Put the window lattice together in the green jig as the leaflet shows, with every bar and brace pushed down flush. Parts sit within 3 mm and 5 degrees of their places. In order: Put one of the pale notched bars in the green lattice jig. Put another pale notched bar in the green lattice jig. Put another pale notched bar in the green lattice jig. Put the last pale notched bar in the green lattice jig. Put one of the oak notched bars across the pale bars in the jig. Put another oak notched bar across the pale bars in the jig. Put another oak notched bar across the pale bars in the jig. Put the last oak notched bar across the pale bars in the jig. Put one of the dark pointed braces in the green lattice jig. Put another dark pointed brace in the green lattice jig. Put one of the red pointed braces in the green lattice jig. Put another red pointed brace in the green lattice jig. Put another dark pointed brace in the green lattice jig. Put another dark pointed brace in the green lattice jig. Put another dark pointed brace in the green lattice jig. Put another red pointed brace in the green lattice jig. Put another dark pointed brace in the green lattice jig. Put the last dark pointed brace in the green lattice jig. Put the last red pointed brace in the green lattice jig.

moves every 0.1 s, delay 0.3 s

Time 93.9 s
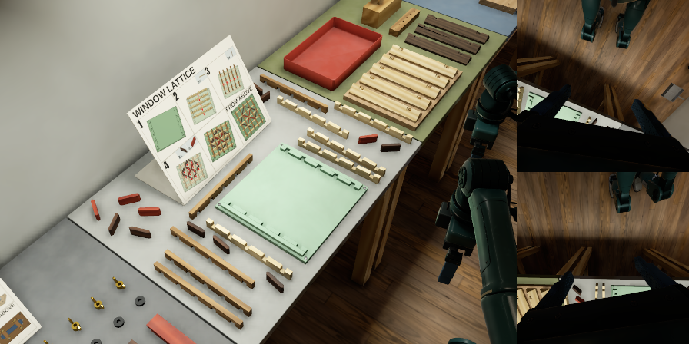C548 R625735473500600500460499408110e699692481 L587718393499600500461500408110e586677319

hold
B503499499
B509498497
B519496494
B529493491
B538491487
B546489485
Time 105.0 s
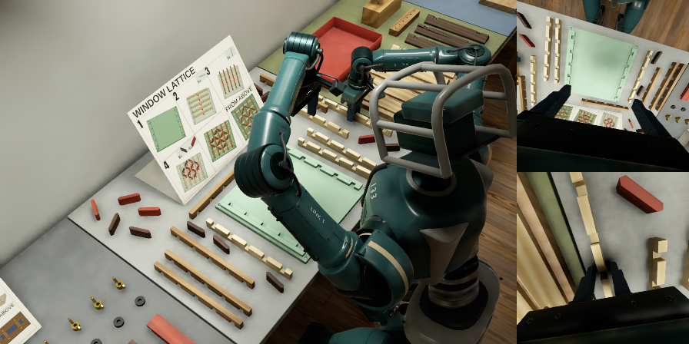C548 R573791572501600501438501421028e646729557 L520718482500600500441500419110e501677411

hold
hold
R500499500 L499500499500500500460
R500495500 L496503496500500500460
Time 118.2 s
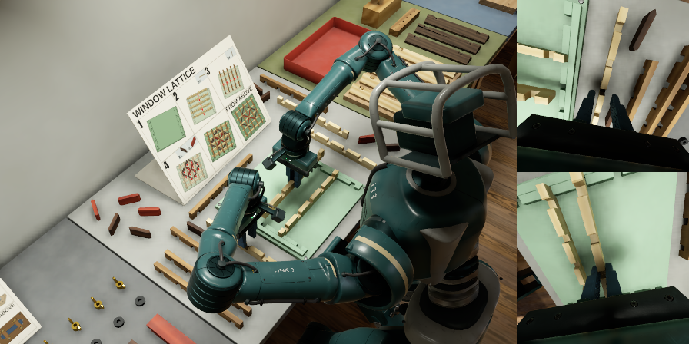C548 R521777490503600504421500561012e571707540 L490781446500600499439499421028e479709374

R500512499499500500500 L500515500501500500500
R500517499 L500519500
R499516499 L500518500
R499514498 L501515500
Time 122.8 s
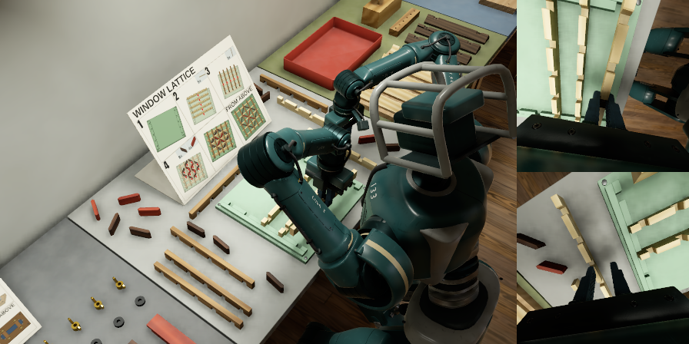C548 R559779530500600500429500430028e626722561 L541774471498600497578500438011e503680421

R503504503
R501502501500499500500
hold
hold
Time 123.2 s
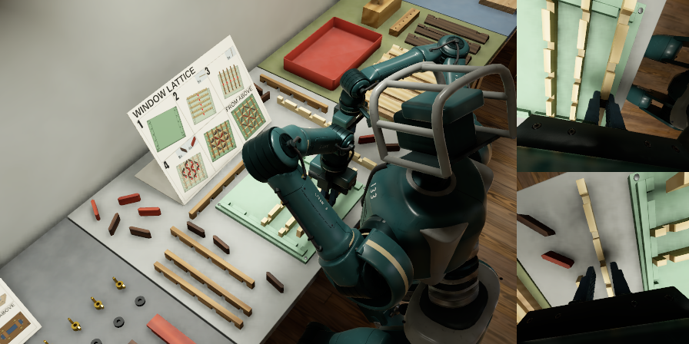C548 R561781532500600501435500424028e631724561 L542775471498600497579500439011e504680423

R500507500 L500508500
R500514499 L500517500
R500519499 L500522500
R500518500 L501521501
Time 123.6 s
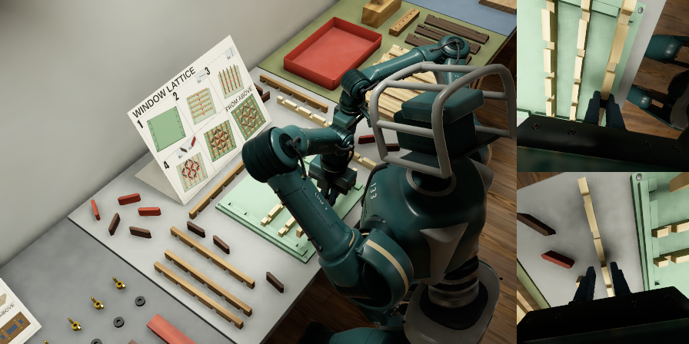C548 R561782532500600500436500423028e631725561 L542776471498600497579500439011e504680423

R500515500 L502516502
R500511500 L502511502
R500506500 L501508502502500499500
R500503500500500500472 L500507501
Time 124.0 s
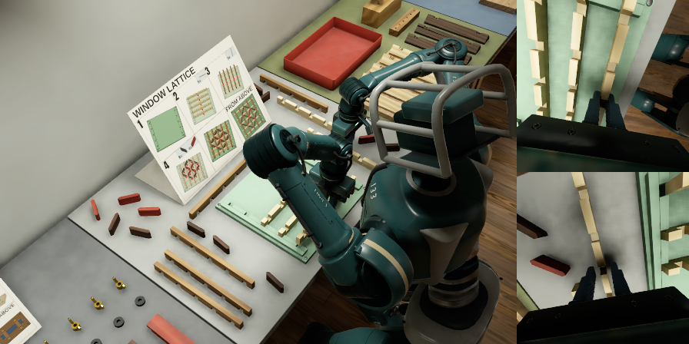C548 R561789532500600500436500423028e630727562 L542784472498600497579500439011e505683429

L500506500502500498500
L500506499502500498500
L500504499
hold
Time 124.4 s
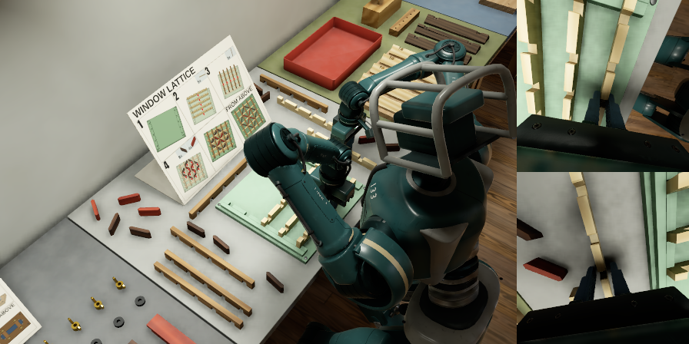C548 R561791532500600500436500423017e630728562 L543787472499600499579500439011e504684430

hold
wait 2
R500495500 L499502499500500500510
R500488500 L499501499
R500478500e500489498
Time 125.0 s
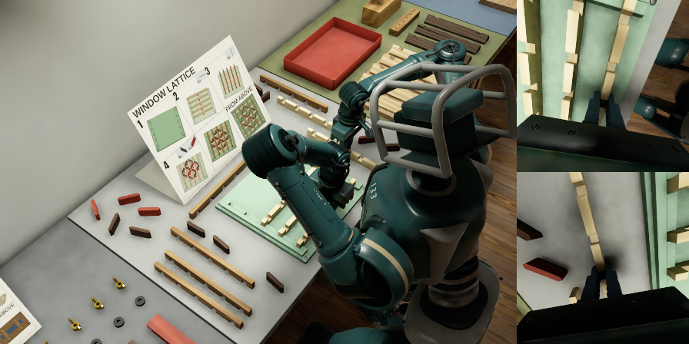C548 R561791532500600500436500423012e630728562 L543788472501600501579500439011e504684429

R498472499500502500500 L501498500
R490475494500508499500 L500494500
R482483489500515499500 L499489500
R478489486501518499500 L496481498500498500500
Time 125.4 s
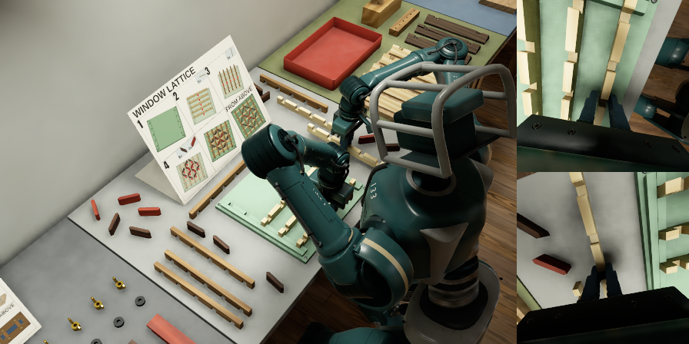C548 R561783532500600500435500424012e630725561 L543788472501600501579500439021e504684429

R478492485501519500500 L492475494500495500506
R478494486501519501500 L483479487500489500500
R478495486500519501500 L475488481500484500500e493491465
R478495486500519500500 L470494478499481500500e493492464
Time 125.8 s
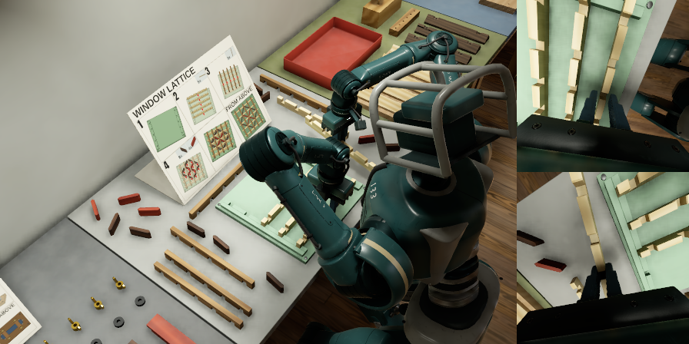C548 R553777527501600501419502442012e619720561 L541781471501600501581500441025e502682423

R478495486501519500500 L469495477499481500500
R477496486501519500500e472488493 L469496477500481500500
R477498486500519500500 L470498477500481501500
R478498486500518500500 L470498477500481501500e487508464
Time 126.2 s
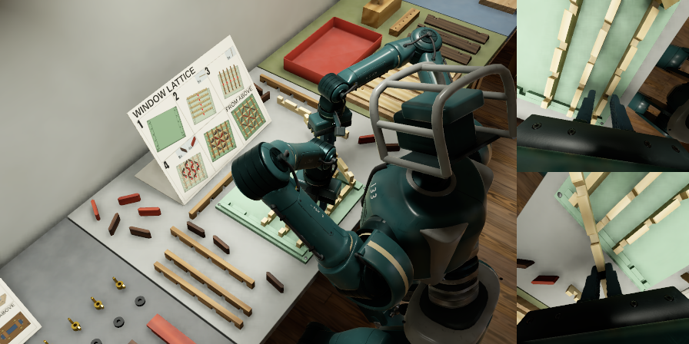C548 R543775521501600502406502466012e607716560 L530777462501600500593499463027e499679408

R479498486501518500500 L470498477499481500500e480518461
R478498485501519500500 L469499477499481500500e478526459
R478499485501519501500 L469500478499481500500e481529459
R478499486501519501500 L470500477500481501500e483531458
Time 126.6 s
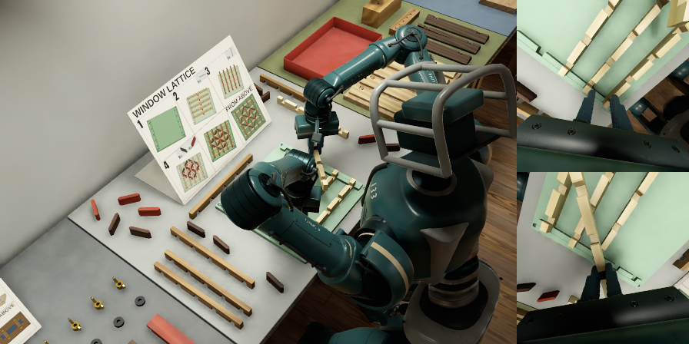C548 R534774515502600502400502492012e595712556 L517776452501600501600499490027e493682392

R478499486501518501500 L470500477500481501500e486533459
R478500486501518500500 L470501477499481500500e490535461
R478501486500519500500 L469501478499481500500e494536463
R478501486500519501500 L469501478500481501500e497536465
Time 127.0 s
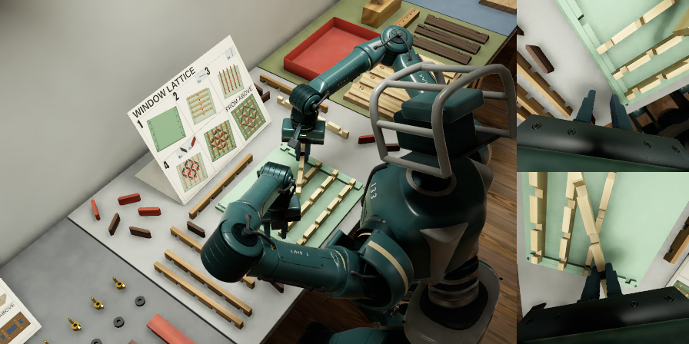C548 R525774509502600503402501520012e585710551 L505776443500600501598500518027e486695374

R478502486501518501500 L470501477500481501500e500535468
R480503487501517501500 L469502477499481500500e503531471
R481505488501516500500 L469503477499481500500
R487506492501512500500 L470504478499481500500
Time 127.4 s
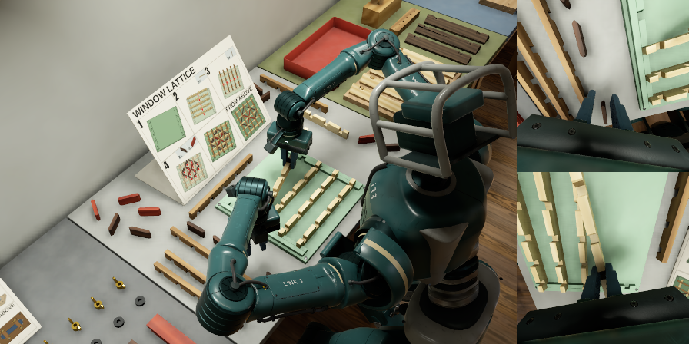C548 R516775503502600503411501545012e575709545 L492776433500600501590500544027e485710359

R492506495500507500500 L470504478500482501500e508522480
R497504498500503501500 L472506479500483501500
R499501499 L475506481500484501500
L481507486499488500500
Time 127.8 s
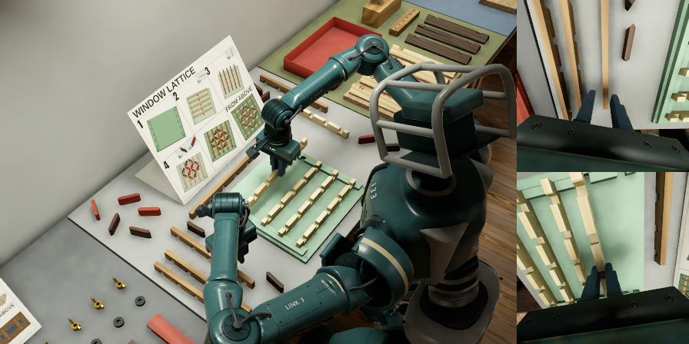C548 R510777499503600504420500560012e569709540 L479778423500600500574500567027e488720349

L488507491499493500500
hold
R500500500 L499501499
hold
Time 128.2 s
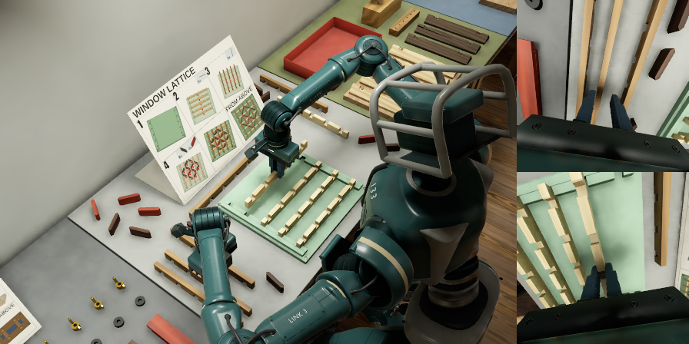C548 R510777499502600504421499561012e569709540 L471781417500600499562500579027e490725345

hold
R500506500
R500513499
R500517499
R499517499
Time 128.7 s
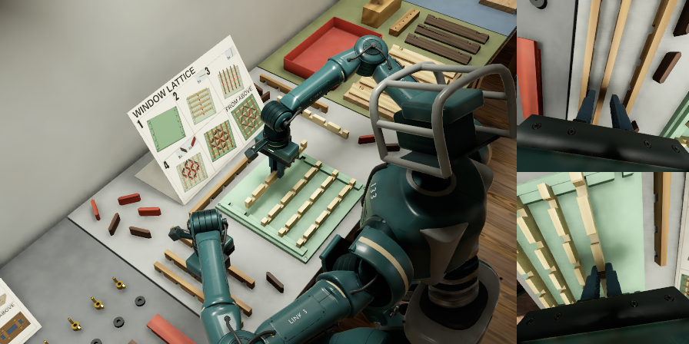C548 R510778499502600504420499561012e569710540 L471781417500600499561501579027e490725345

R499514498
R498510497
R498508498499500500500
R499507499498500501500
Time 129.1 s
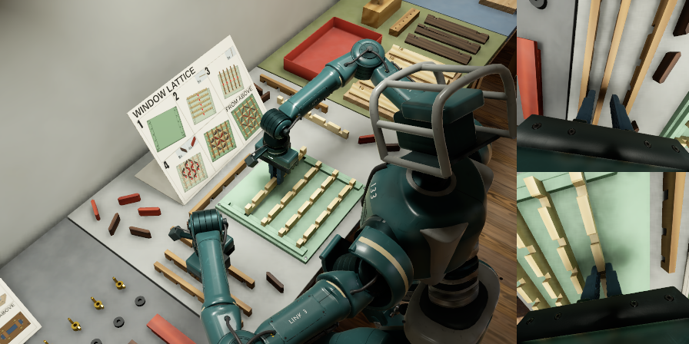C548 R509785498502600504420499561012e567713540 L471781417500600499561501579027e490725345

R500506500497500502500
R501506501498500502500
R501504501499500501500
hold
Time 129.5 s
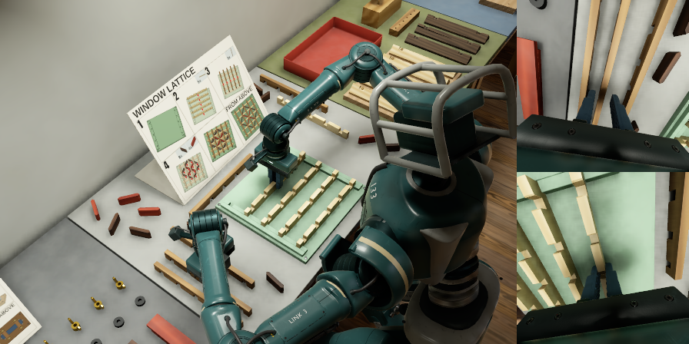C548 R509788498501600502421500561012e568715541 L471781417500600499561501579027e490725345

hold
R500502501500500500510
hold
R500501501
R500498500
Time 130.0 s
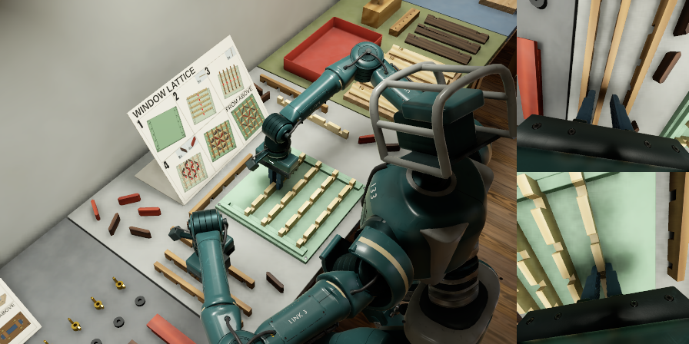C548 R509788498500600501420499561013e568715541 L471781417500600499561501579027e490725345

R500494500
R500489500
R501480503500498500500
R503475508500495500506
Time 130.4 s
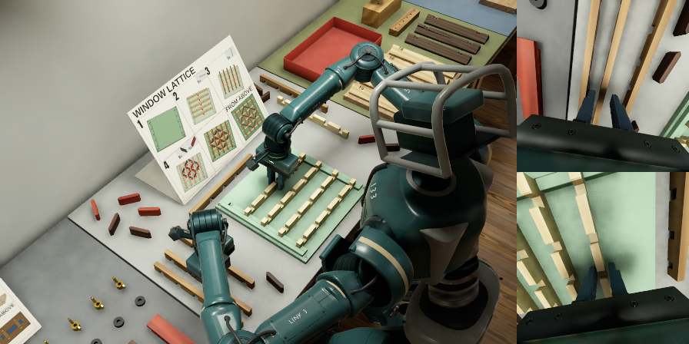C548 R509788498500600501420499561022e568715542 L471781417500600499561501579027e490725345

R507479518500490500500
R511488526500485500500
R513493530500482500500
R513496531500481499500e522500514
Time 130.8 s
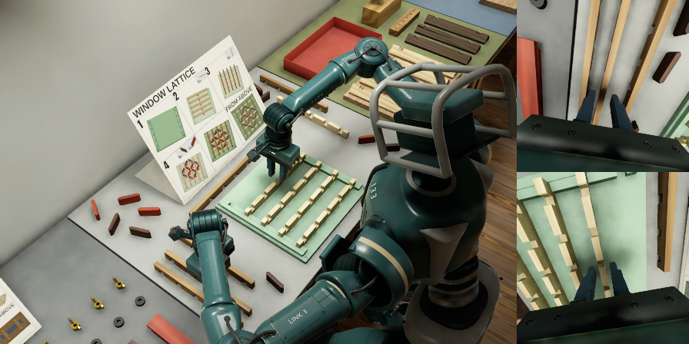C548 R510779502500600501416499555028e572712544 L471781417500600499561501579027e490725345

R513497531500481499500
R513497531500481500500
R513498531500481500500
R513499530500482500500
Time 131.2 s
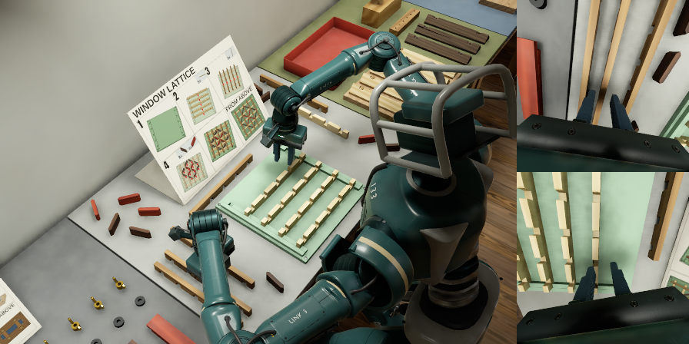C548 R516777514500600500405500531028e582712550 L471781417500600499561501579027e490725345

R512499530500482500500
R513499531500481500500
R513499531501481500500
R513500531501481500500
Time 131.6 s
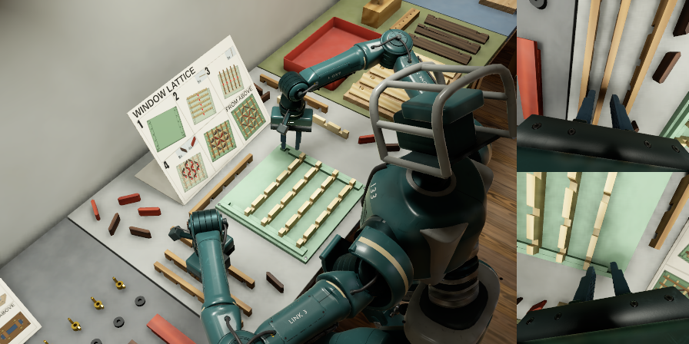C548 R521776527500600500400500505028e591715555 L471781417500600499561501579027e490725345

R512501530500482499500
R512501531500482499500e517503505
R513501531500481500500e518501504
R513501531500481500500
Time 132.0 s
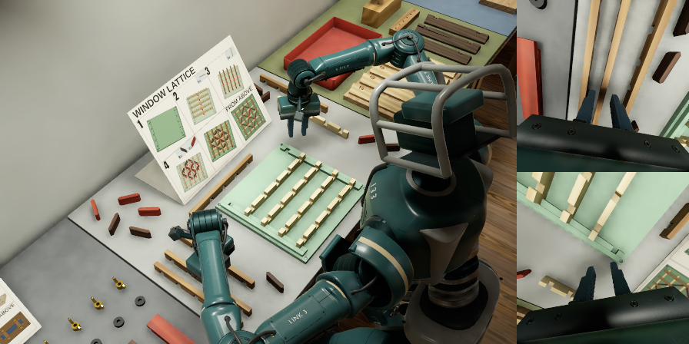C548 R526776540500600500403500478028e600718559 L471781417500600499561501579027e490725345

R513502530500481500500
R512503530501481500500
R513504531501481500500
R513504531500482500500
